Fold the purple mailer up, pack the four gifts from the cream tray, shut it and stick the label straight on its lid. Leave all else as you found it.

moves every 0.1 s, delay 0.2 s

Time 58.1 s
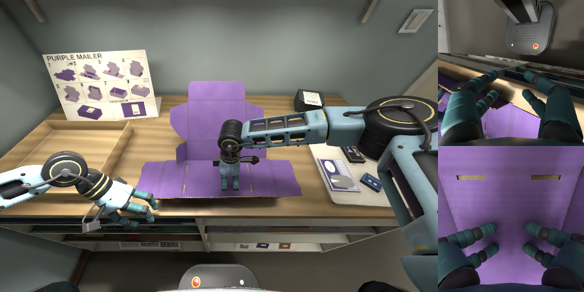C548 R509629324500600501502501400036t519474611i519526610m481526610r481474611e578548303 L448618292547587487412547491040t518528631i519472631m481472632r481528631e373554242 E500549

L516506544513499500500
L523505540510500501500m500499499e508517533
Rm500509505r500495503 L530503536507500501500t500499500i500501500m500500499r500499500
L537502528
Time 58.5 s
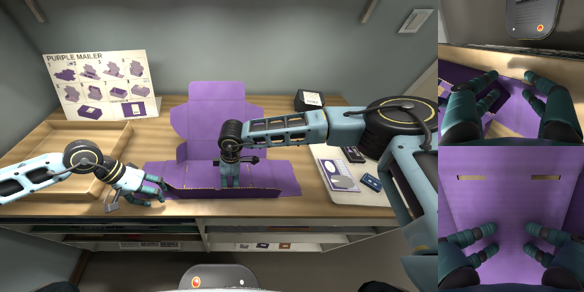C548 R509629324500600501502501400036t519474611i519526610m481526610r481474611e578548303 L451619305548588498412548496040t518528631i519472631m481473631r481528631e374558249 E500549

L542501521502499499500i500499500m500498500r500501500
L544500511i500499500r500501500
Rt500496502i500508504 L542500503501500500500t500503500i500495501m500495501r500503500
L521498502t500510500i500484501m500489501r500510500
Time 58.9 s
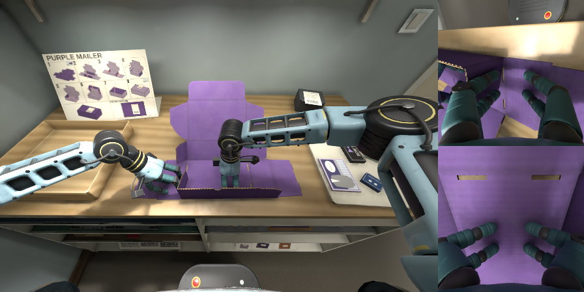C548 R509628324500600500502500400037t519474611i519526611m481526611r481474611e578548303 L465620315548588501412548498036t518528631i519475630m481472630r481528631e381566265 E500549

L493494506500500501500t500510500i500483500
L469486512500499502500t500509500i500484499
L458476515500500506500i500489499
L468463516499500519500t500501500
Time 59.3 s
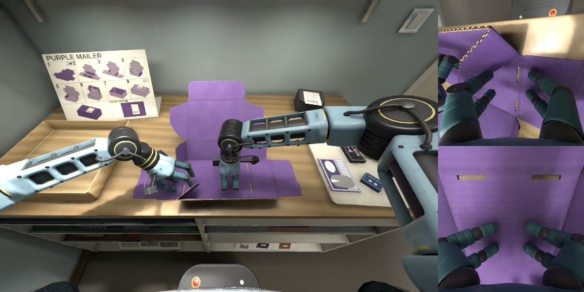C548 R508628324500600500502500400037t519473611i519526611m481526611r481473611e577548303 L468619316547588501412547498058t518536631i519462631m481464632r481536631e383567269 E500549

L485453516499500533500i500502500
L509455516499500538500i500506501
L528465513500500534500i500507501e554483567
L535495509500500522500
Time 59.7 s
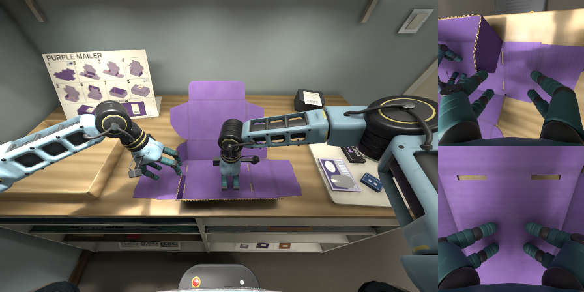C548 R509628324500600500502500400037t519473611i519526611m481526611r481473611e578548303 L459605322520598500402520498065t518539631i519458631m481462631r481538631e387562277 E500549

L531527504500500512500i500502500
Ri500508504r500496502 L523549501
L518555500
L512542500501500500500
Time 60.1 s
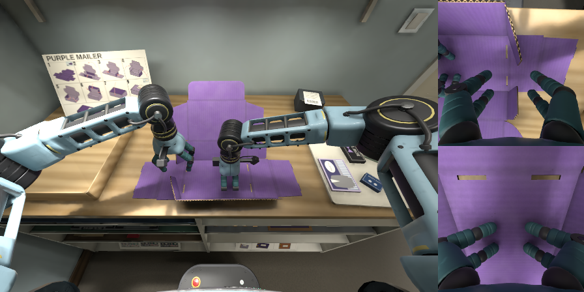C548 R508628324500600500502500400037t519473611i519527611m481526611r481473611e577548302 L468607324501600500400501498060t518538631i519462631m481462631r481538631e398560289 E500549

L507524499
L502510499
hold
Rt500497501
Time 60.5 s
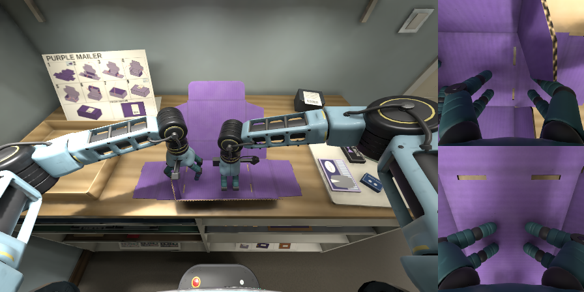C548 R509628324500600500502500400037t519473611i519527611m481526611r481473611e577548302 L472620324500600500400500498060t518538631i519462631m481462631r481538631e403567291 E500549

hold
hold
R501501500t500500499i500503502m500504502r500499500 L501506500
R503493502t500503498i500498499m500498499r500502498 L502512500
R511487503i500497498r500503498 L502516500
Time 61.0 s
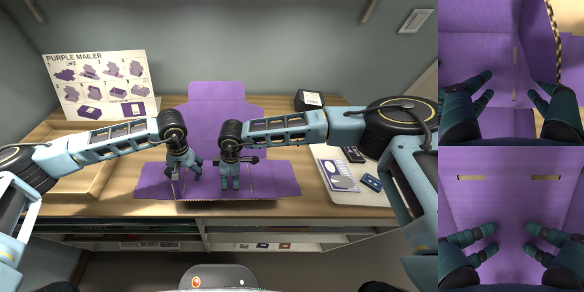C548 R509628324500600500502500400037t519473611i519527611m481526611r481473611e577548302 L472620324500600500400500498060t518538631i519462631m481462631r481538631e402567291 E500549

R523484502t500504499i500497498m500497498r500503498 L501515499
R540486501t500505500i500497499m500497499r500504500 L501511498
R555490501t500505500i500496499m500497499r500505500 L500511498
R565493502t500505500i500496499m500496499r500505500e551493473 Lt500499500
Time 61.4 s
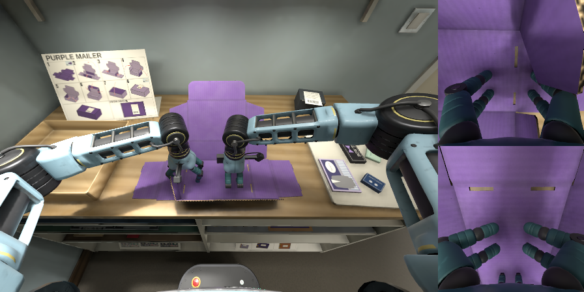C549 R513625324500600501502501400031t519477609i519524610m481525610r481476609e581546301 L472623324500600501400500498060t518539631i519462631m481462631r481538631e403568291 E500549

R568494502499501500500t500505500i500495500m500494500r500505500e551493468
R567493504498504501500t500505500i500495500m500495500r500505500e548496465 Lt501498500
R563493507497510503500t500505500i500495500m500495500r500505500
R552493512494523508500t500505500i500495500m500495500r500505500 Lr500499500
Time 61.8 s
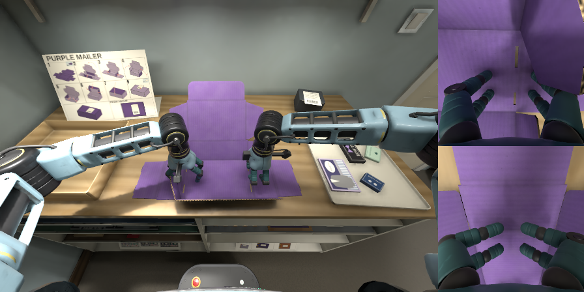C548 R534622325499600501502501400020t519484609i519520609m481520609r481482609e597544293 L472623325500600501400500498061t518539631i519462631m481462631r481539631e403568291 E500549

R540493515491536513500t500505500i500495500m500495500r500505500 Lt500497500
R529493519489545516500t500505500i500495500m500495500r500505500 Lt500497501m500499500
R523494520489549518500t500505500i500495500m500495500r500505500 Li500499501
R519495523489550519500t500505500i500495500m500495500r500505500
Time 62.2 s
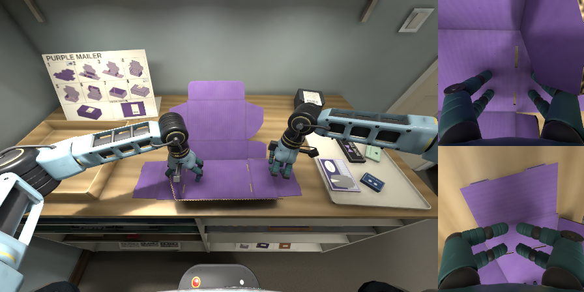C548 R551619329488599495474492404008t519490609i519514609m481514609r481487609e610545282 L472623325500600501400500498060t519539631i519462631m481462631r481539631e402568291 E500549

R516496525489550519500i500495500m500495500r500505500
R511498530488549520500i500495500m500495500r500505500 Lt500496501
R506501536488548520500i500495500m500495500e500507500
R501504541488545520500t500503498i500497498m500498498r500502498
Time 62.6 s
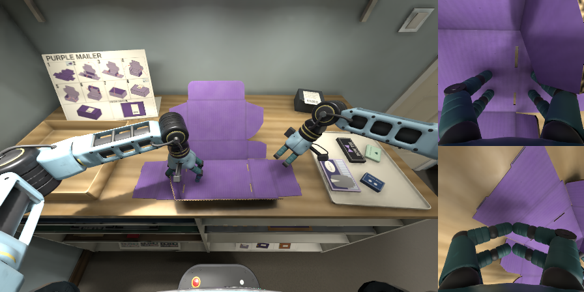C548 R557617339460592498426466442000t519495610i519508610m481508609r481494609e616550275 L472623325500600500400500498060t519539631i519462631m481462631r481538631e403568291 E500549

R497506544489543520500t500503498m500498497r500502497 Lr500499501
R495508544490541519500
R493508544490540518500m500498498
R493507541491537517500t500501499m500498499r500502499 Lt501495500i500498501
